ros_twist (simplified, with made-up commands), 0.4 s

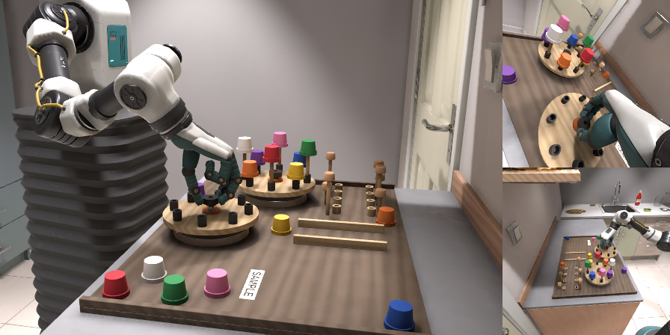R 563 -435 74, 0 0 -100, 77 64 0, 21, tips 15 29 124, 24 65 125, 6 66 125, -10 42 56, -22 41 51. Base. Camera 931 -1172 350, -35 90 -26, 93 37 0

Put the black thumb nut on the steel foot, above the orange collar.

twist: {linear: {x: 0.001, y: 0.002, z: -0.001}, angular: {x: 0.00, y: 0.02, z: -0.68}}
gripper: {position: 0.006}
thumb: {thumb_x: -0.002, thumb_y: 0.003, thumb_z: 0.000}
index: {index_x: 0.000, index_y: -0.003, index_z: 0.001}
middle: {middle_x: 0.000, middle_y: 0.000, middle_z: 0.000}
ring: {ring_x: 0.001, ring_y: 0.003, ring_z: 0.001}
little: {little_x: 0.000, little_y: 0.000, little_z: 0.000}
cmd_vel: {linear: {x: 0.000, y: 0.000}, angular: {z: 0.000}}
